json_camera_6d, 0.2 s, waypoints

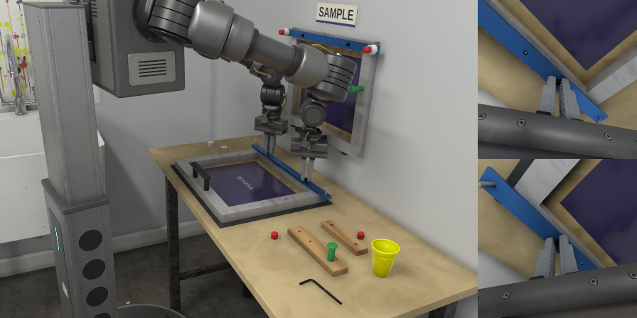R 212 55 1358, -3 93 37, -99 -7 9, 9. L 111 -31 1559, -3 93 37, -84 -23 50, 8. Base. Camera 602, 3 -93 -37
{"right": {"position": [0.212, 0.055, 1.358], "rotation": [-0.108, 0.367, -0.924, -0.994, -0.072, 0.087], "gripper": 0.009}, "left": {"position": [0.111, -0.031, 1.559], "rotation": [-0.546, 0.299, -0.782, -0.837, -0.227, 0.497], "gripper": 0.008}, "base": [0.000, 0.000, 0.000]}

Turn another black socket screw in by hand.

{"right": {"position": [0.213, 0.055, 1.358], "rotation": [-0.525, 0.301, -0.796, -0.850, -0.225, 0.476], "gripper": 0.019}, "left": {"position": [0.109, -0.029, 1.558], "rotation": [-0.853, 0.172, -0.492, -0.521, -0.334, 0.786], "gripper": 0.018}, "base": [0.000, 0.000, 0.000]}
